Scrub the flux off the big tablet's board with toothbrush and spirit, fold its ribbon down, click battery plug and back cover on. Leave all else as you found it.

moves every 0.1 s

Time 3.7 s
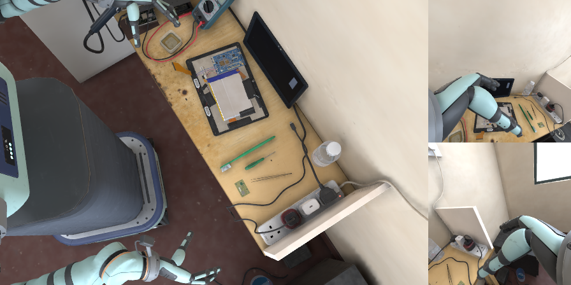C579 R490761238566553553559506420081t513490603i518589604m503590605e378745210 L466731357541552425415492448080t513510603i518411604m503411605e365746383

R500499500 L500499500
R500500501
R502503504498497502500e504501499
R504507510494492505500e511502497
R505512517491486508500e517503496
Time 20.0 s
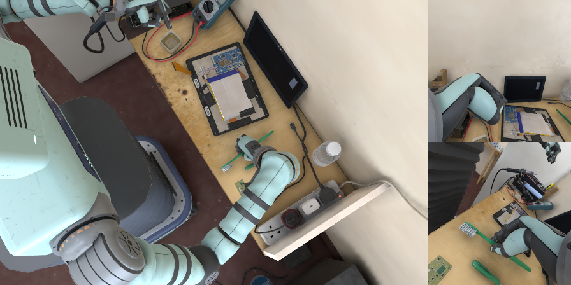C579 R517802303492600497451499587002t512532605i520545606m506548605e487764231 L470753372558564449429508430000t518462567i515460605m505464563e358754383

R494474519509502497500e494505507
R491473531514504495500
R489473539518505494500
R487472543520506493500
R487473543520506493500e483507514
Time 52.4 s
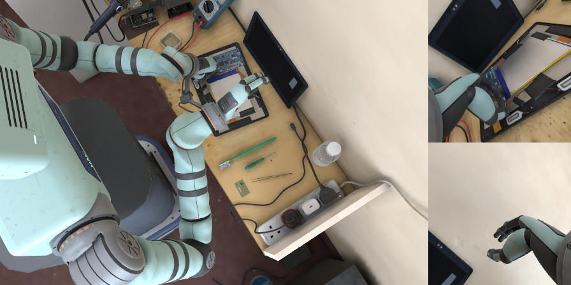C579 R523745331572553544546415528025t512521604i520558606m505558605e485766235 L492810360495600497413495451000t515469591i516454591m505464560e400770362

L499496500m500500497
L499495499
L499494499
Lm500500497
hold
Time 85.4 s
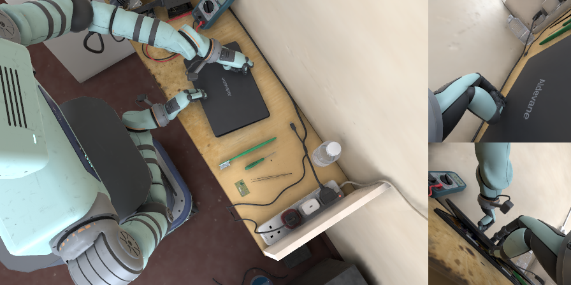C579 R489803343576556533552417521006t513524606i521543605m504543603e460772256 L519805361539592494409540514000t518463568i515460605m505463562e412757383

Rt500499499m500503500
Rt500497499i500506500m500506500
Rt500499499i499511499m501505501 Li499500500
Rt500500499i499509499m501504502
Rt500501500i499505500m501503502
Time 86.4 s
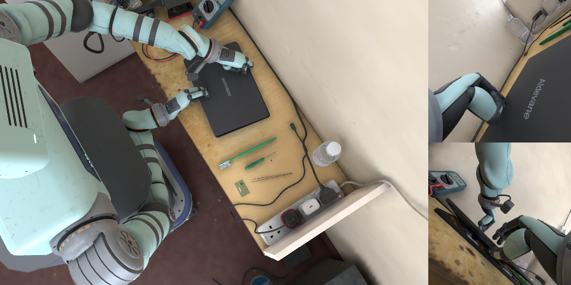C579 R489803343576556532552417521014t513525604i520552605m505551605e461771256 L519805361539592494409540514000t518463567i515461604m505463562e412757383

R495499497t500502500e500500501
R492500496t500503500m500501500 L500500498
R491499495
R492497493500500501500t500499500i500503500m500504500
R496492486499498503500t500497499i500504500e509503483 L500500499
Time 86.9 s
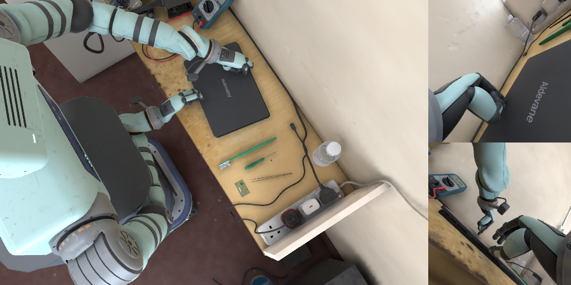C579 R485802341575557533553418522015t513526605i520553605m505554605e460772255 L519805361539592494409540513000t518463567i514459605m505463562e412757382

R501487479497497504500t500498500i500502500m500502500e518503472
R504483474496496505500t500493500i500506500m500506500e520501466 L500496499i499500500
R506481471496495506500t500496500i500502500m500503500e522498463 L499492499i500501500
R508480466496493507500t500492500i500507500m500507500e527494458 L495491495500500501500i500501500
R511479462496492507500t500498500i500502500m500501500e530489454 L491493491
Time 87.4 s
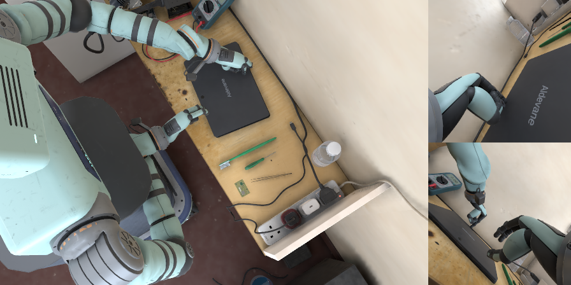C579 R488793325563569535560428534029t513519604i520560605m505560605e472771235 L518803360538592494409539513000t518463567i514459605m505463562e411757383

R512478461496491507500t500494500i500506500m500506500e531483454 L486495488501500501500
R512478462496492507500t500498500i500502500m500502500e530478456 L482497485501500502500
R509483471496494505500t500493500i500507500m500507500 L480498483500500502500
R505489483498496503500t500489500i500511500m500511500 L480498483500500502500
R502495493t500488500i500512500m500512500 L484499487500500502500
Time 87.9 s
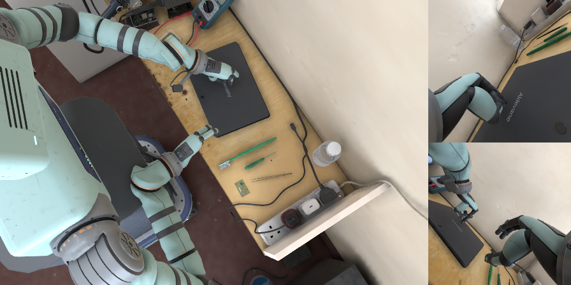C579 R492785309551577538562436546048t512510605i520570606m505570605e486762214 L508802352535594495407535514000t518463567i514460604m505463562e402762379

R501498498499500500500 L488499491
L493499495
hold
hold
hold
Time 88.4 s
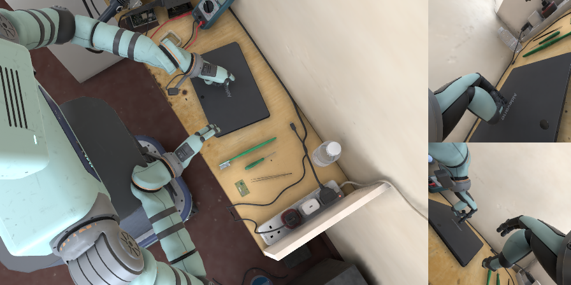C579 R493785309551577537562437546059t512504604i520576605m505576605e486761214 L506802350534594495407535514000t518463567i514460604m505463562e399763378

hold
hold
hold
R499499501 L499499500
hold
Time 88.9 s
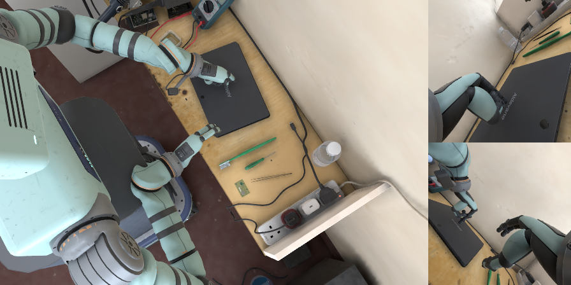C579 R492785310551577537562437546060t512504604i520576605m505576605e486761214 L506802350534594495407535514000t518463567i514460604m505463562e399763378

R499499500
L499498500
hold
L497499501500499500500
L489499506500497500500
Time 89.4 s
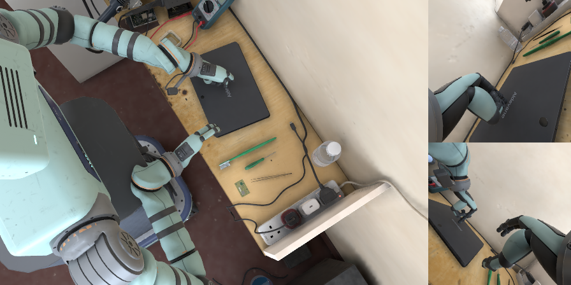C579 R492785310551577537562437546060t512504604i520576605m505576605e486762214 L505803351534594495407535513000t518463567i514460604m505463562e399763378

L480498512500494500500
L472498517500491500500
L466498521501488500500
L464499523501488499500
L464499523500488499500
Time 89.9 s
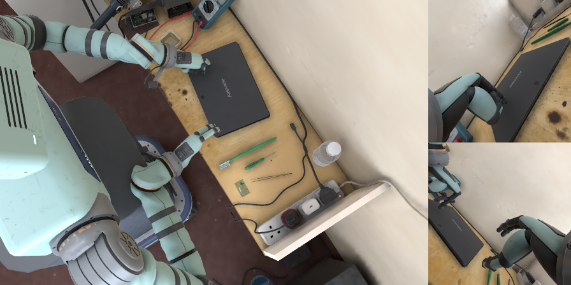C579 R492785310551577537562437546060t512504604i520576605m505576605e486762214 L488802362535594502407535495000t518463567i514460604m505463562e381766374

L465499522500488500500
L467500521501489500500
L473503516501492500500e473496493
L480506509500496500500e481496497
L489509504e490499496
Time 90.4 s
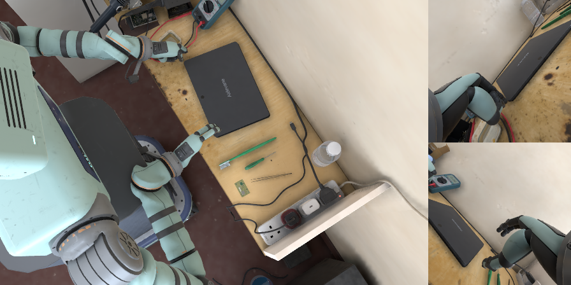C579 R492785310551577537562437546060t512504604i520576605m505576605e486762214 L473805371535594507408535481000t518463567i514460604m505463562e364765369

L497510501e498501496
L502506499e502502497
L504502498e504502498
L504499497e504502498
L504498497e504502499
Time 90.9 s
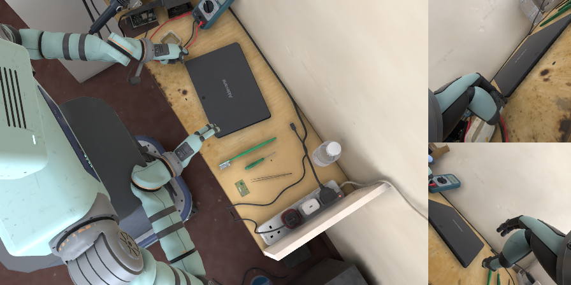C579 R492785310551577537562437546060t512504604i520576605m505576605e486761214 L474807371534594507408535481000t518463567i515461604m505463562e365766368

L503498498e503502500
Le501501500
L499494500i500498501
L498489500
L504487497i500499500
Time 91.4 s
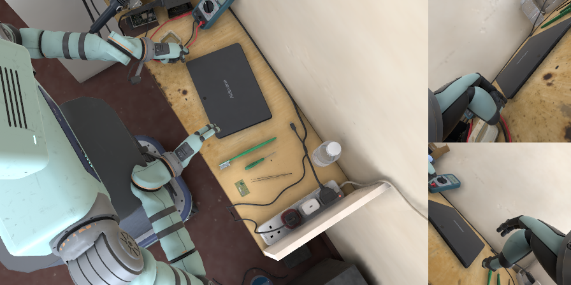C579 R492785310551577537562437546060t512504604i520576605m505576605e486762214 L475805370534594507408535481000t518463567i515459605m505463562e365766368

L512488492
L522492484
L531496479500501500500i500501500
L535498477i500502500
L534498476500501501500i500501500e536508488
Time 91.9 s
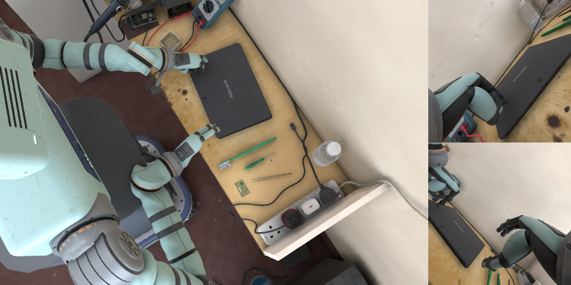C579 R492785310551577537562437546060t512504604i520576605m505576605e486762214 L490802361534594507408535482000t518463567i515460604m505463562e379771363

L533498476500501501500e536505489
L533498477500501500500i500499500
L528498480500501500500
L522498485500501500500e524499497
L512499492
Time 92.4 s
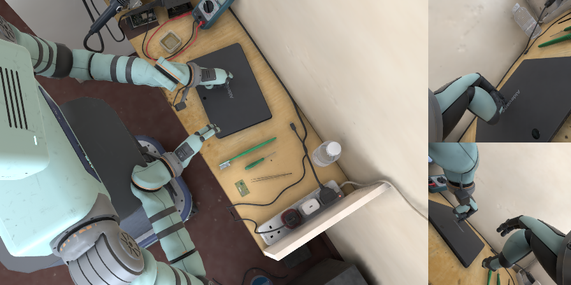C579 R492785309551577537562437546060t512504604i520576605m505576605e486762214 L506802350533594506407534484000t518463567i515462604m505463562e396772358

hold
Li500499501
L498498500
hold
Li500499500
